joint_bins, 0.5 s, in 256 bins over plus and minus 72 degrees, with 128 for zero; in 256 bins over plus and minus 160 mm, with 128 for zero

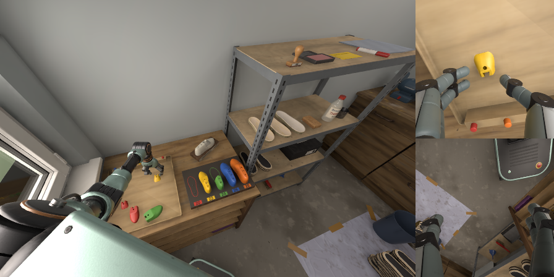R joints -45 8 132 0 -86 -76, 182 -280 937, 1 -10 -99, 15 98 -10, 126, tips 0 -75 146, 12 74 147, -12 74 147. L joints 17 31 55 32 -76 -87, 466 502 879, 1 -2 -100, -36 93 -3, 46, tips 0 32 146, 12 -31 146, -12 -31 146. Torso joints 917. Base. Camera 127 29 1680, 65 24 -72, 35 -94 0

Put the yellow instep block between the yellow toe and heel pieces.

128 128 128 128 128 128 255 128 128 128 128 128 128 128 128 128 134 124 110 124 139 125 91 128 128 128 128 128 128 128 128 128 128 128 128 128
